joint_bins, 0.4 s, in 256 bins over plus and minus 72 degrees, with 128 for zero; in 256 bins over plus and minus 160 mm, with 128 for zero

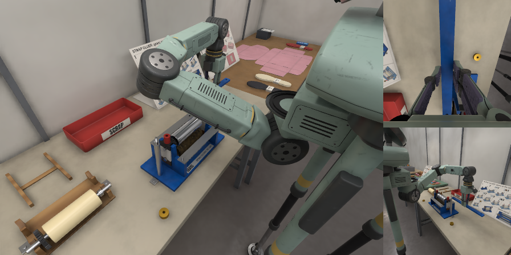R joints -30 111 77 114 65 93 3, 578 -218 947, -1 1 -100, -100 1 1, 26. Torso joints 605. Base. Camera 195 463 1385, 44 -62 -65, -81 -59 3

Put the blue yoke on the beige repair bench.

156 122 148 114 140 118 120 33 128 128 128 128
